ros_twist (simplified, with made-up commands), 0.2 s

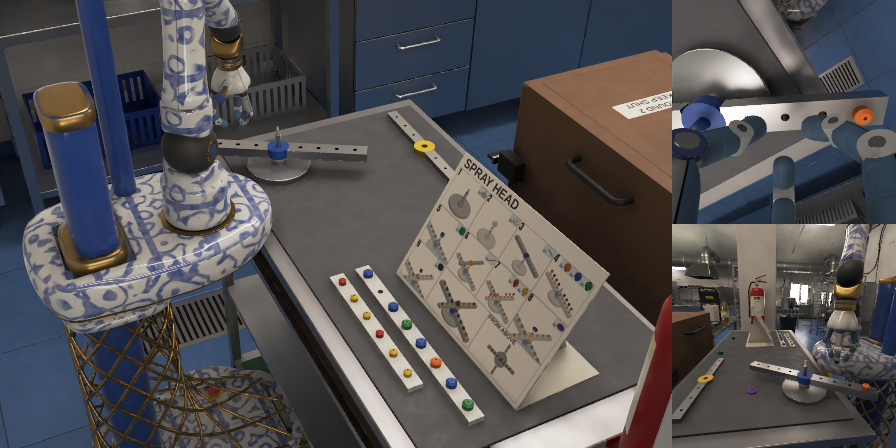R 240 261 152, 2 3 -100, -43 90 2, 32, tips 0 -24 147, 21 12 147, -21 12 147. Base. Camera -296 -1446 1206, 34 72 -61, 90 -43 0

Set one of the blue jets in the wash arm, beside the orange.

twist: {linear: {x: 0.155, y: -0.180, z: 0.040}, angular: {x: -0.01, y: 0.01, z: -0.24}}
gripper: {position: 0.031}
thumb: {thumb_x: 0.000, thumb_y: 0.000, thumb_z: 0.000}
index: {index_x: 0.000, index_y: 0.000, index_z: 0.000}
middle: {middle_x: 0.000, middle_y: 0.000, middle_z: 0.000}
cmd_vel: {linear: {x: 0.000, y: 0.000}, angular: {z: 0.00}}
